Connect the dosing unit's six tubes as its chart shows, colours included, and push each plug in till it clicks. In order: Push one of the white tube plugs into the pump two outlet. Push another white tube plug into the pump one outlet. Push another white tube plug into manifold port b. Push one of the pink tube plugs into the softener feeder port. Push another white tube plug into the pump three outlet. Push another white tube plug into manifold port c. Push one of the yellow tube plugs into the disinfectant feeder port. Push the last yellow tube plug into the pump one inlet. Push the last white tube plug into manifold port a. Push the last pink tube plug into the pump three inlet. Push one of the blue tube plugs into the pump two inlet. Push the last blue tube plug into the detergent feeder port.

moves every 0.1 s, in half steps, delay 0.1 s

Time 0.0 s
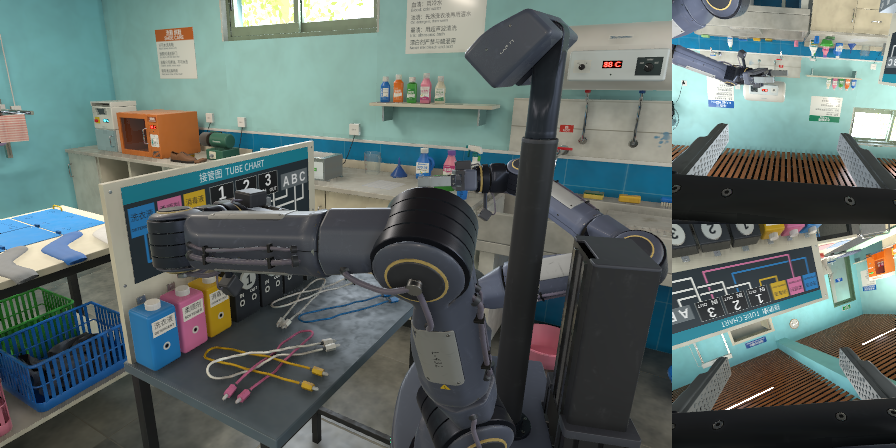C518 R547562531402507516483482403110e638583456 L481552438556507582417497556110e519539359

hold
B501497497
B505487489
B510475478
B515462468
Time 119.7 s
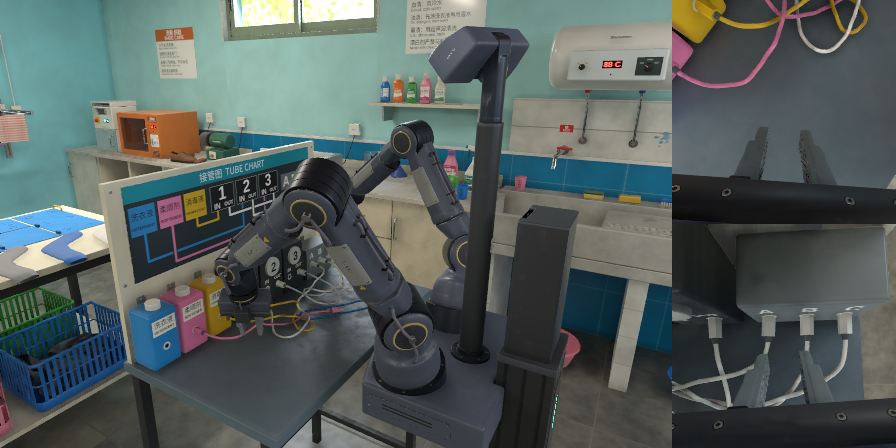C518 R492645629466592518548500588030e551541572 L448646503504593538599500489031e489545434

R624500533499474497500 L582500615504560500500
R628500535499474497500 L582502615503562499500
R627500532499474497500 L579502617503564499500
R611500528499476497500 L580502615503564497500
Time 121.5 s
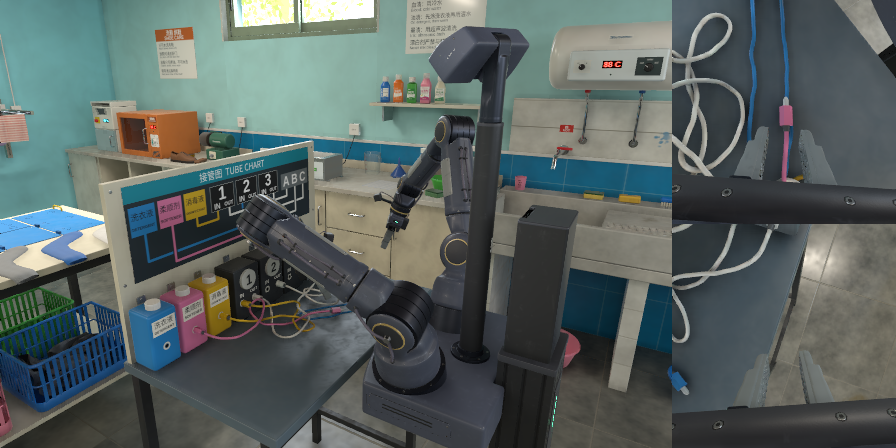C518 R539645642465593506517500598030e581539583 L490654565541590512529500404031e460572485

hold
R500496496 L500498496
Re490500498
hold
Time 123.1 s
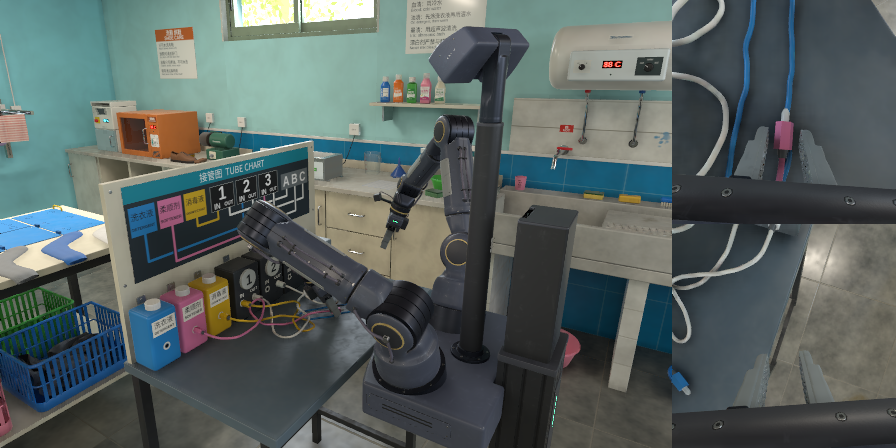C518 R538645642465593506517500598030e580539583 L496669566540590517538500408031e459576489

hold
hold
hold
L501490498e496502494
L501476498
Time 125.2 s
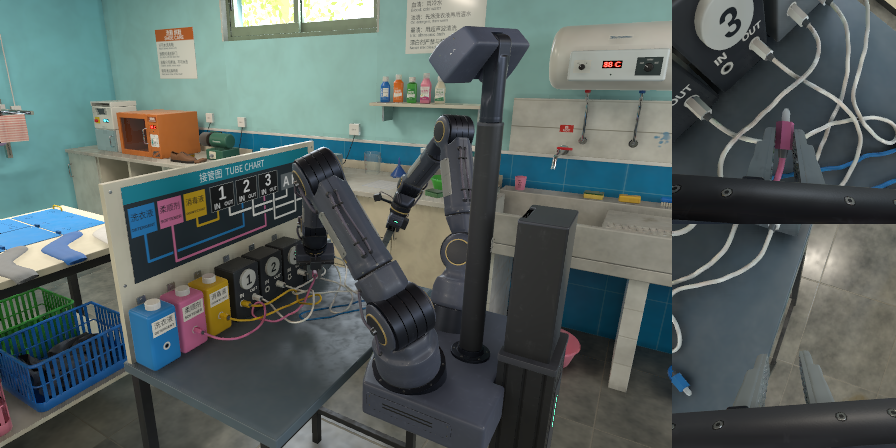C518 R538645642465593506517500598030e580539583 L479649588493587548599500515017e488549497

L468496533504430501500
L469498531503430503500
L472506528503432503500
L475518527501434503500
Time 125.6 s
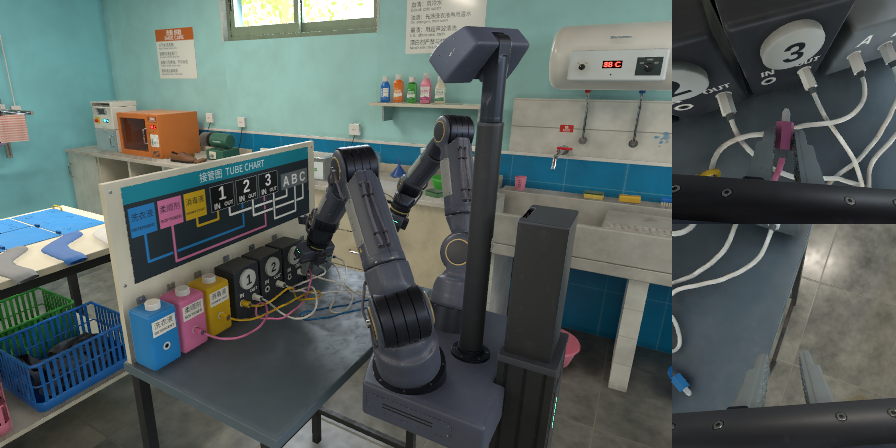C518 R538645642465593506517500598030e580539583 L473649595470586541580499560017e508549510

L479534520501448503500
L484548513501462503500
L492542503502480501500
L498526499500492500500
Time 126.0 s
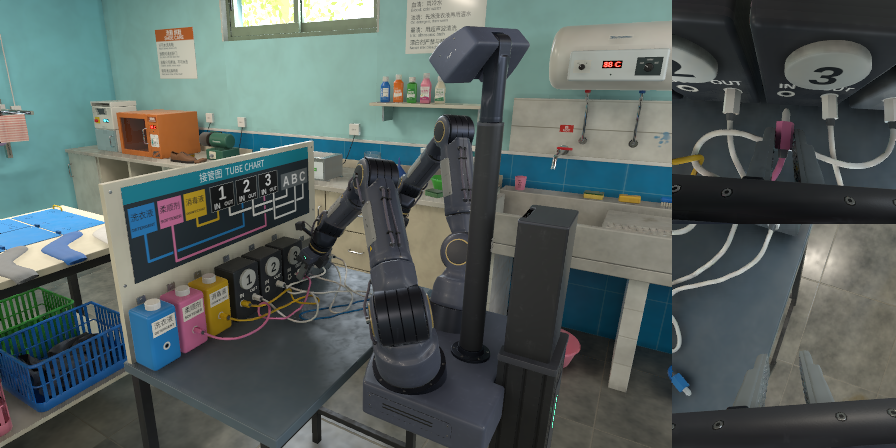C518 R538645642465593506517500598030e580539583 L468657599456585529555500584017e522560525

L501510498
hold
hold
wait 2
L498500499502500501500
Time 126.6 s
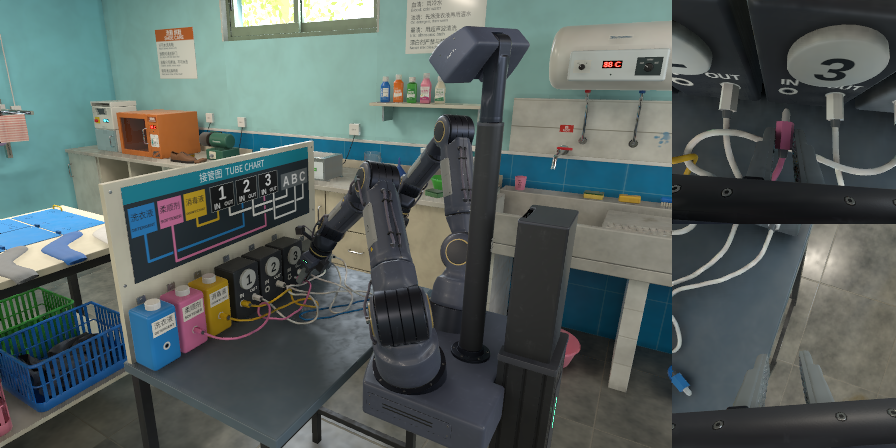C518 R538645642465593506517500598030e580539583 L468658599456585528555500584017e522561526

L495502502502498501500
L488502508501498503500
L478502513503498503500
L470502516
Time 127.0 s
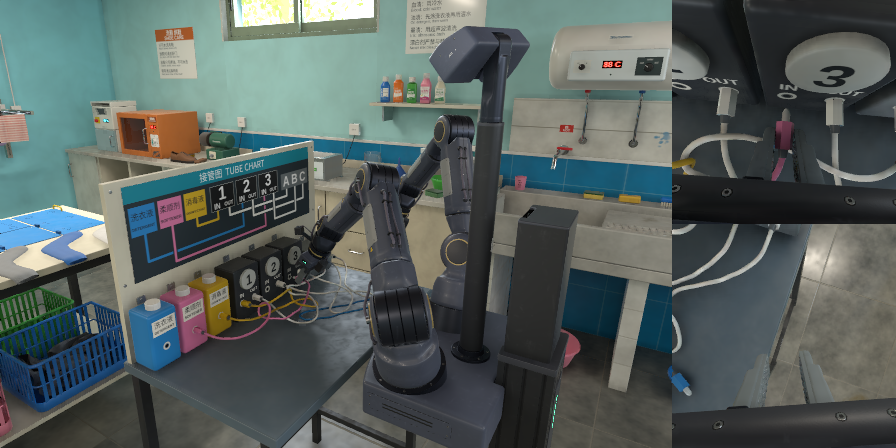C518 R539645642465593506517500598030e580539583 L467659601455585529554500584017e522562527

L467500519
L467498517
L469500518
L473500515
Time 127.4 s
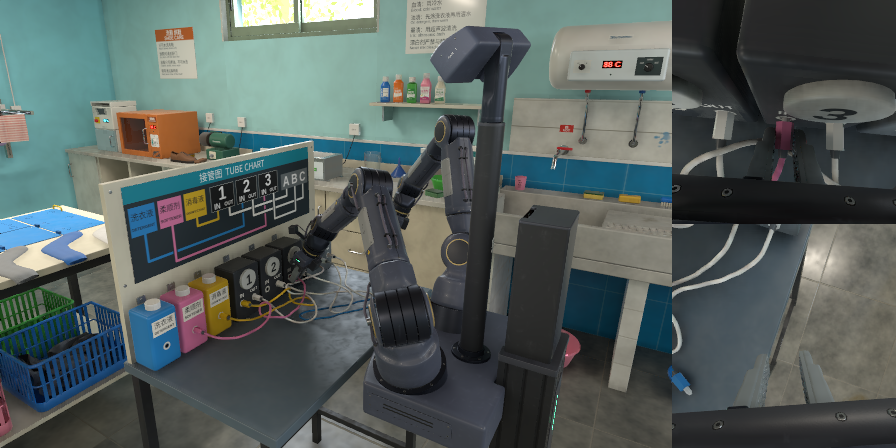C518 R539645642465593506517500598030e580539583 L462659604455585528553500585016e518565529

R498500499 L478500513
L479500511503500503500
hold
L484500507
L492500503
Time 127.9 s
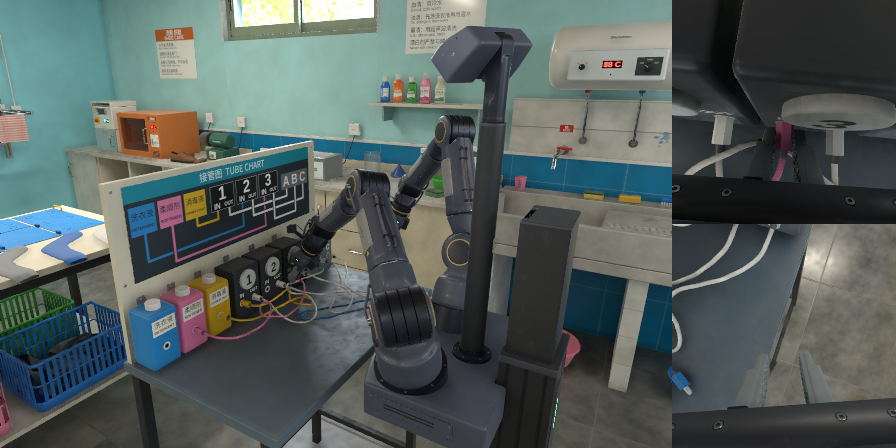C518 R539645642465593506517500598030e580539583 L461659604456585528553500585016e516566529

L498500499
L504500495
L504500495
hold
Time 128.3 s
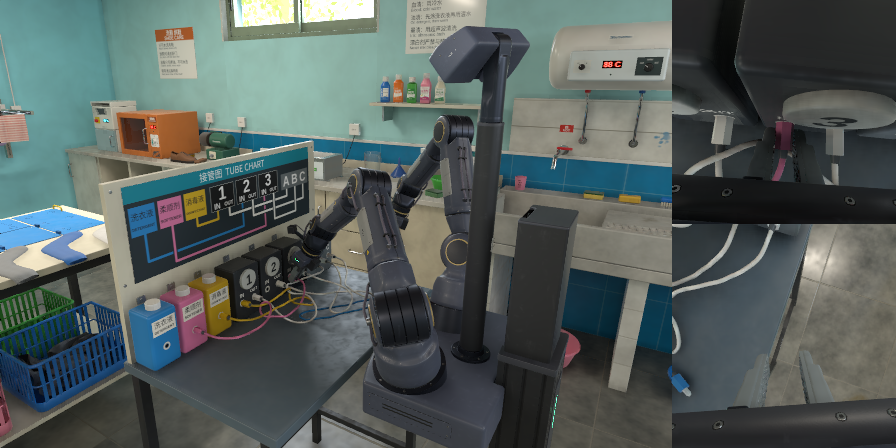C518 R538645642465593506517500598030e579539583 L461659604455584529553500585016e517565529

hold
L504500495500500500511
hold
hold
hold
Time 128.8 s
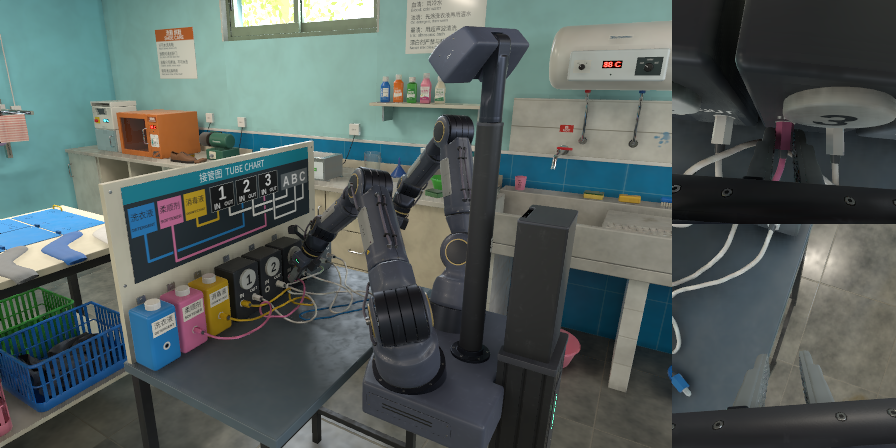C518 R538645642465593506517500598030e580539583 L461659604454584529553500585016e518565529

hold
hold
L500494496
L503484493
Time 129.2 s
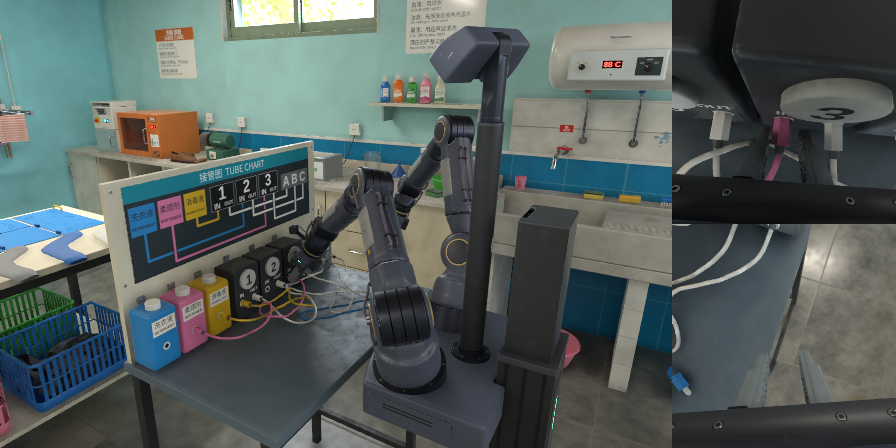C518 R539645642465593506517500598030e580539583 L462659604454584529554500584027e518565529

L511468489
L519448484
L531444486500510500503
L539458487500522500500
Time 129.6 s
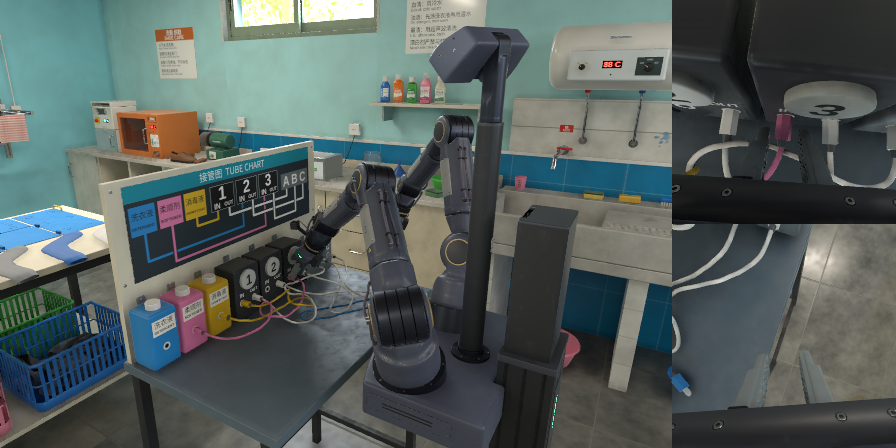C518 R538645642465593506517500598030e580539583 L464653602454584529553500585027e520561526

L552478492499540497500
L566492496497556497500
L575498495497568497500
L582500493496574499500
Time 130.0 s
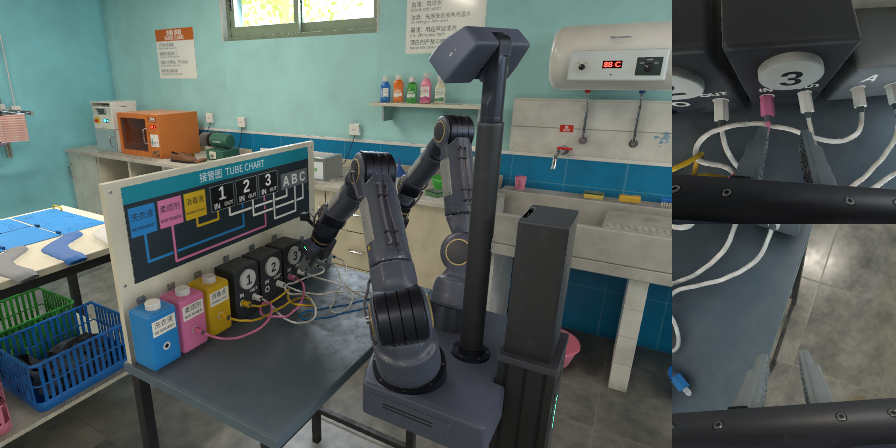C518 R538645642465593506517500598030e580539583 L474648601464585539573500568030e518553518

L585498492496576499500
L585500490496576499500
L583500490496574499500
L584498488496574499500
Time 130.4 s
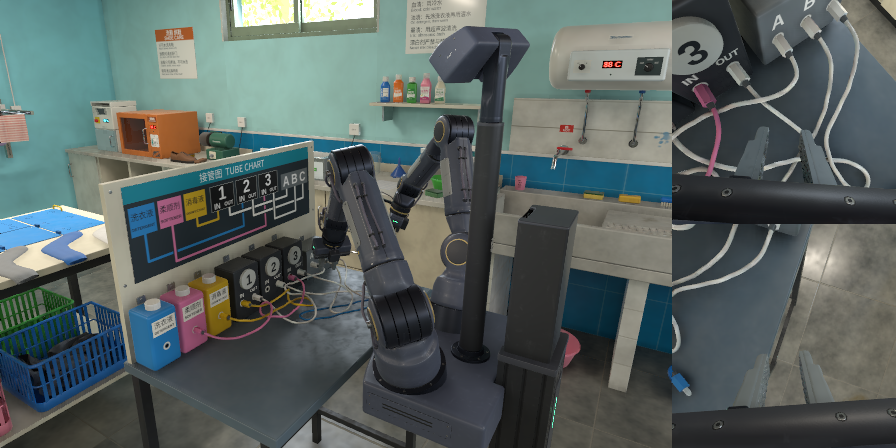C518 R538645642465593506517500598030e580539583 L492648600489586549598501521030e504549509

L584498488496574499500
L585498486496576499500
L585500486496578500500
L582500482496576500500
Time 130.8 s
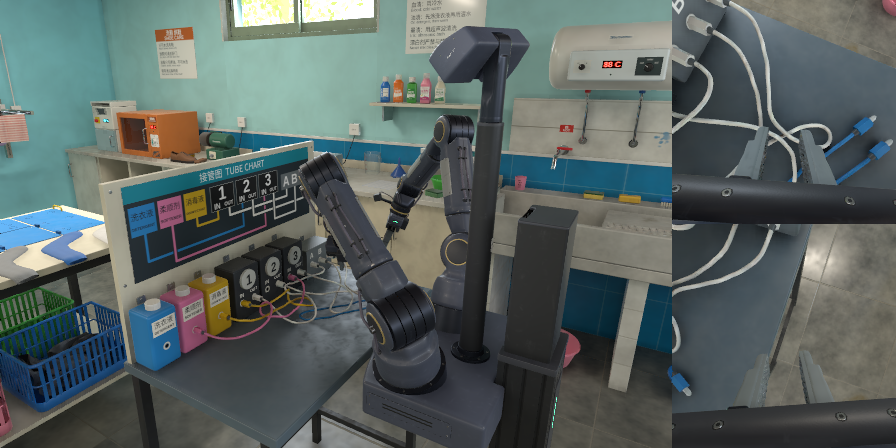C518 R538645642465593506517500598030e580539583 L509648598515588546595501469030e489555505

L582502482497576501500
L576504482497570501500
L566512485497562501500
L550526487499548502500
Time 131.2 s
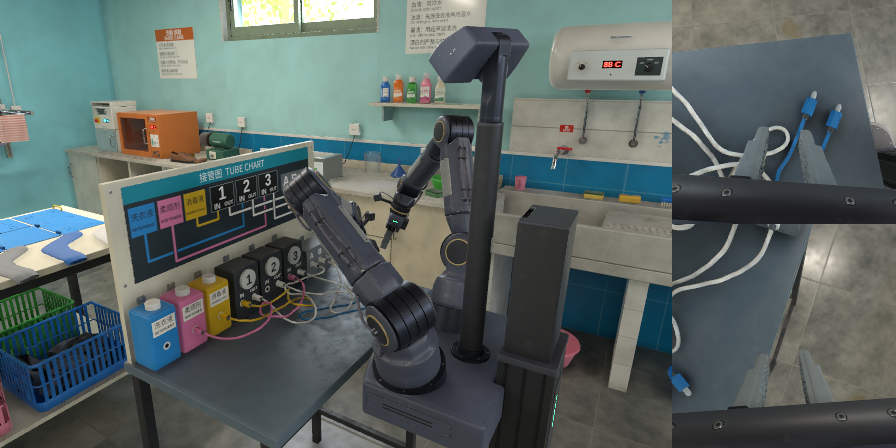C518 R538645642465593506517500598030e580539583 L525648595534589530566500425030e481564509

L531530491499530502500
L516522493
L506512496500504500500
hold
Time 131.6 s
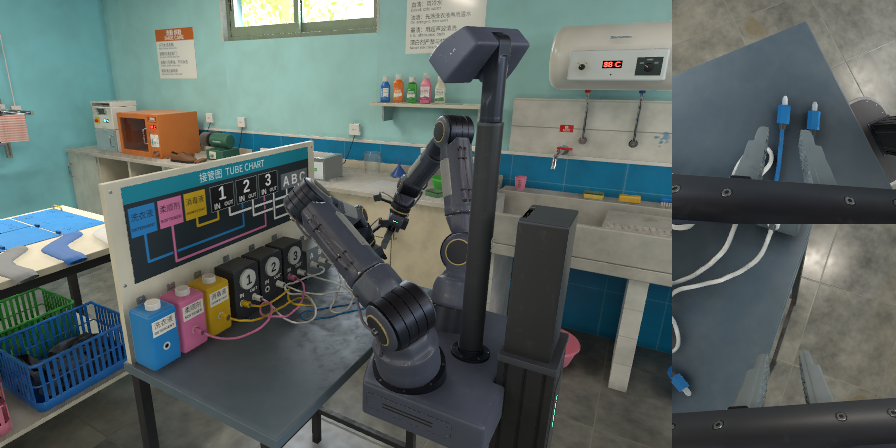C518 R538645642465593506517500598030e580539583 L533653593539590520546500411030e481570515

hold
hold
L502504501
L506514502
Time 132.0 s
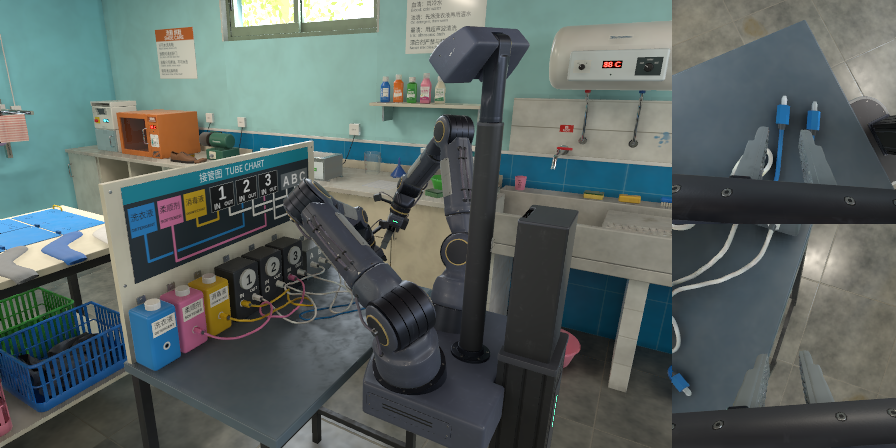C518 R538645642465593506517500598030e580539583 L533654593539590520545500411030e481571515

L514534508
L520550510
L522560509
L521556508
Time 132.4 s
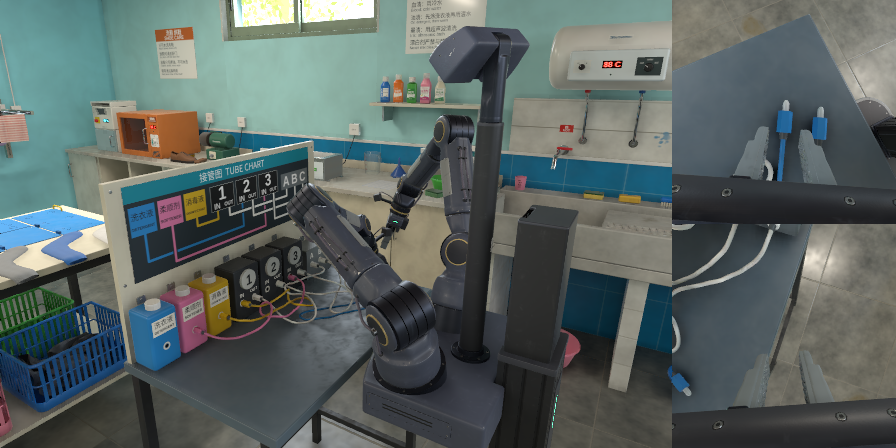C518 R538645642465593506517500598030e580539583 L536662595540590520545500411030e482574519

L514542503
L508522501503500499470
L503508499
L501502498500500500500
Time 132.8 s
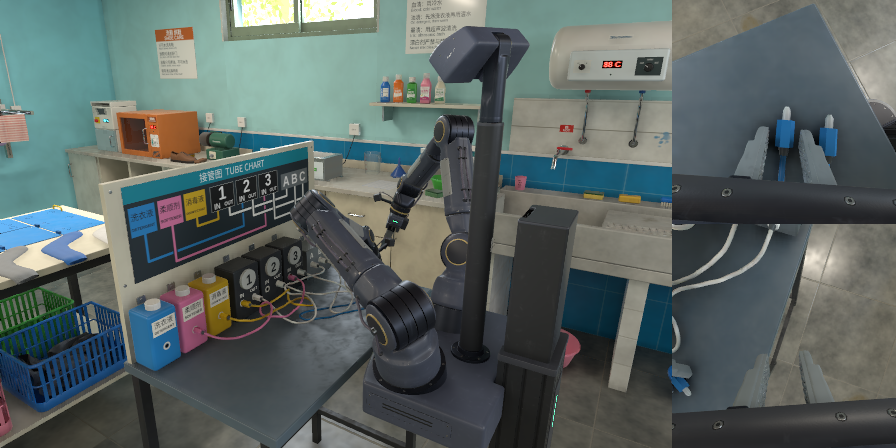C518 R538645642465593506517500598030e580539583 L538670597540589521545500411031e484579523

hold
hold
hold
L501500498
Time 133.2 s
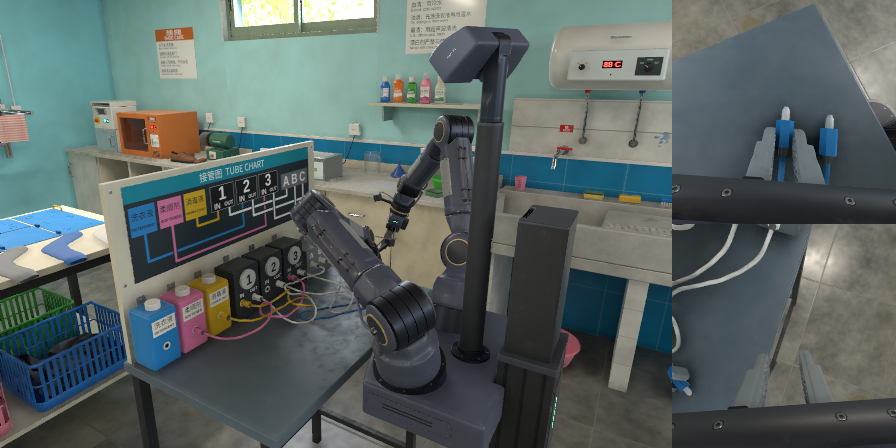C518 R538645642465593506517500598030e580539583 L538670597540589520545500411017e484579523

L501492498e494504498
L501478498
L499446497
L498416495500496500500
L492402488500486500500
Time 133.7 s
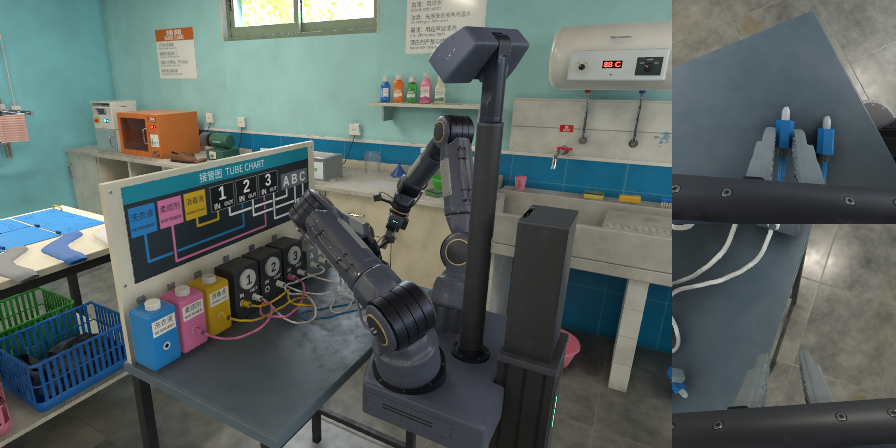C518 R538645642465593506517500598030e580539583 L538665597540589520545500411017e483578522

L480410479500474500500
L464434467500454500500
L450466457500438500500
L439486453500428500500
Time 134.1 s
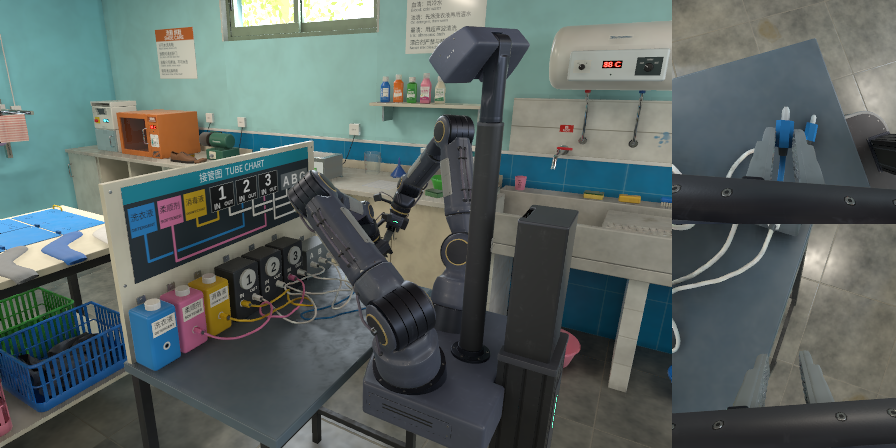C518 R538645642465593506517500598030e580539583 L534648593535589528561500421017e484563511

L431494456500428500500
L416498461499424502500
L405500467499426502500
L399498472500426500500
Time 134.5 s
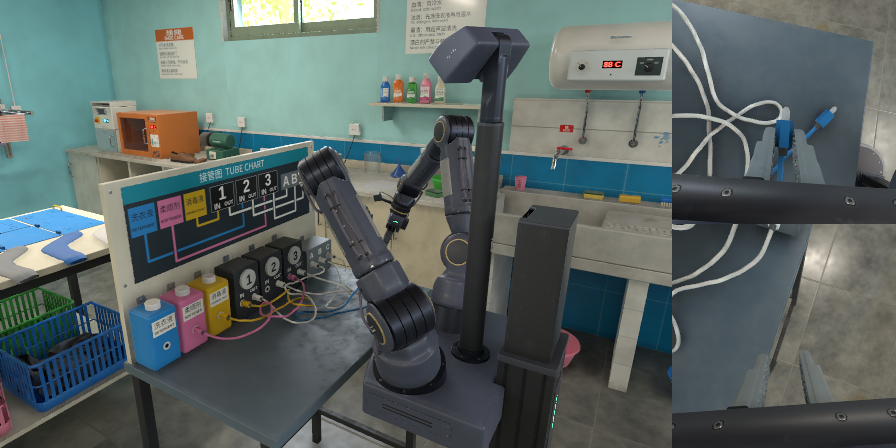C518 R538645642465593506517500598030e580539583 L519646585516589542593500462017e492548499

L392498473500424500500
L387498475500424500500
L379498479499424502500
L369498483499424502500
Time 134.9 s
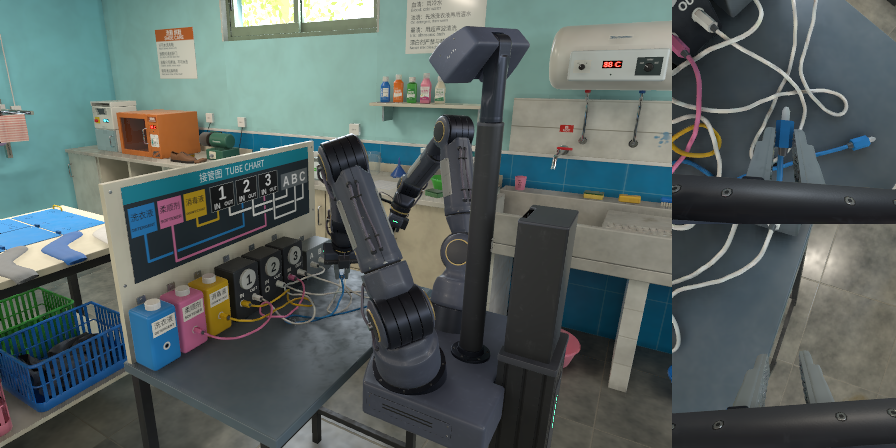C518 R538645642465593506517500598030e580539583 L498646579494589544599500515017e502542495

L363500488499424502500
L360510491500426500500
L367524489500430500500
L394544491500444500500
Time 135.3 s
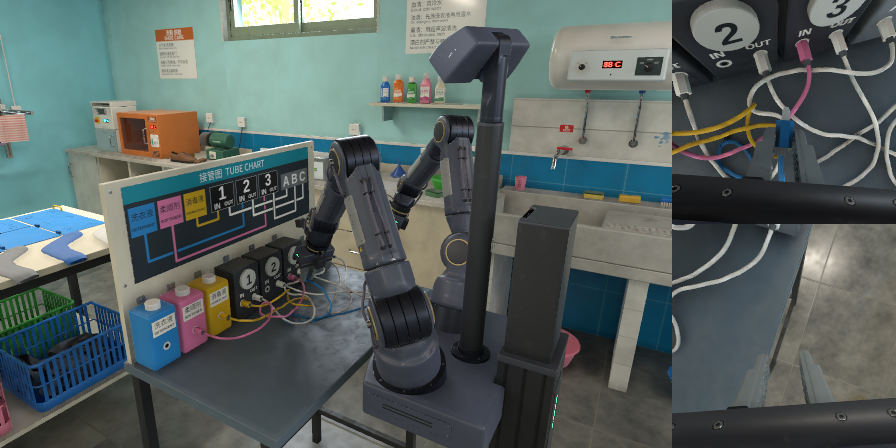C518 R538645642465593506517500598030e580539583 L470647577472590534578500563017e507543501

L428554493499460502500
L464546494499478502500
L487528495
L499512497
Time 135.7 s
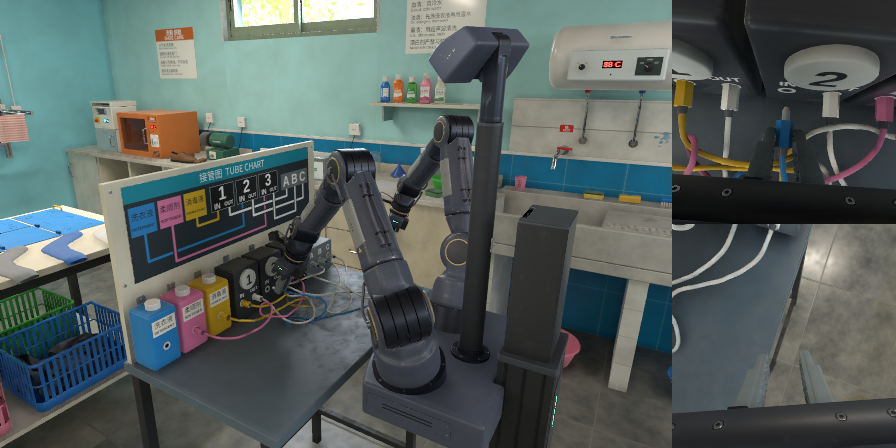C518 R538645642465593506517500598030e580539583 L454657576463590524554500584017e506551512

hold
hold
hold
L498500499502502501500
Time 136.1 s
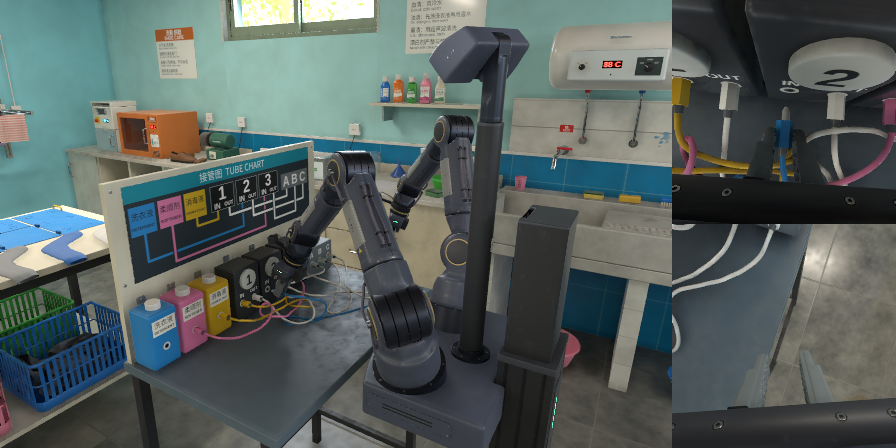C518 R538645642465593506517500598030e580539583 L453658576463590524554500584017e506552513

L495500502503502503500
L488500508503502503500
L480498514503502503500
L472498517
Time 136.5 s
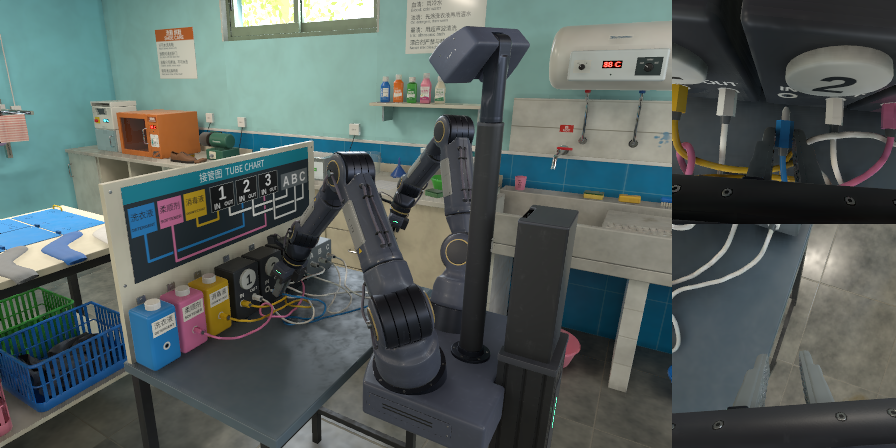C518 R538645642465593506517500598030e580539583 L452658577462589525555500584017e506553514

L469500520
L469500518
L469500518
L473500515
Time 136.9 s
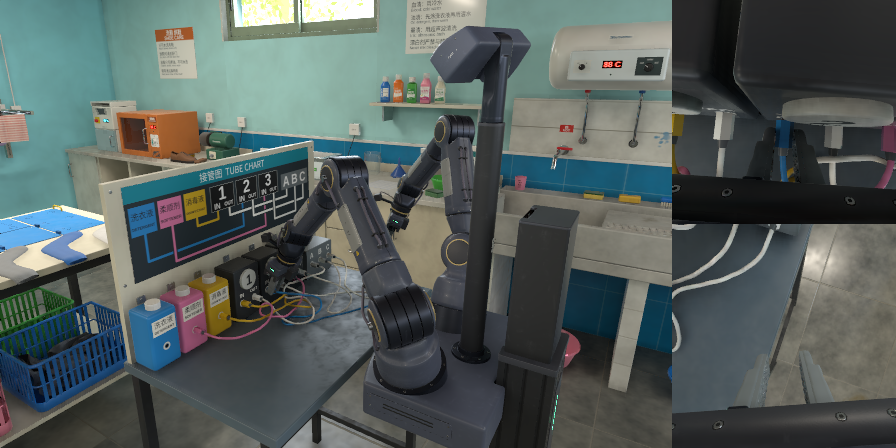C518 R539645642465593506517500598030e580539583 L447658580462589525555500584017e502555515

L478500513
hold
hold
L484500509
L490500505
